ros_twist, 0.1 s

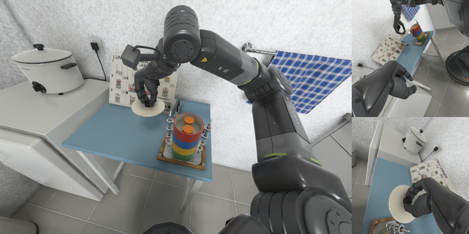R 463 -150 1054, 1 0 -100, 96 29 1, 18, tips 15 29 124, 24 61 125, 7 62 125, -10 43 56, -22 41 51. L 393 338 1102, 0 -1 -100, -25 97 -1, 5, tips 15 -32 124, 15 -62 126, 6 -43 74, -10 -40 66, -22 -39 59. Base. Head -31 35. Camera 143 -45 1282, 61 -43 -67, -52 -85 8

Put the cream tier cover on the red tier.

right_twist: {linear: {x: -0.140, y: -0.168, z: 0.100}, angular: {x: 0.00, y: -0.03, z: 0.40}}
right_gripper: {position: 0.003}
right_thumb: {thumb_x: 0.000, thumb_y: 0.000, thumb_z: 0.000}
right_index: {index_x: 0.000, index_y: 0.000, index_z: 0.000}
right_middle: {middle_x: 0.000, middle_y: 0.000, middle_z: 0.000}
right_ring: {ring_x: 0.000, ring_y: 0.000, ring_z: 0.000}
right_little: {little_x: 0.000, little_y: 0.000, little_z: 0.000}
left_twist: {linear: {x: -0.001, y: -0.003, z: 0.001}, angular: {x: 0.00, y: 0.00, z: 0.00}}
left_gripper: {position: 0.006}
left_thumb: {thumb_x: 0.000, thumb_y: 0.000, thumb_z: 0.000}
left_index: {index_x: 0.000, index_y: 0.000, index_z: 0.000}
left_middle: {middle_x: 0.000, middle_y: 0.000, middle_z: 0.000}
left_ring: {ring_x: 0.000, ring_y: 0.000, ring_z: 0.000}
left_little: {little_x: 0.000, little_y: 0.000, little_z: 0.000}
cmd_vel: {linear: {x: 0.000, y: 0.000}, angular: {z: 0.00}}
head: {pan: 0.00, tilt: 0.00}
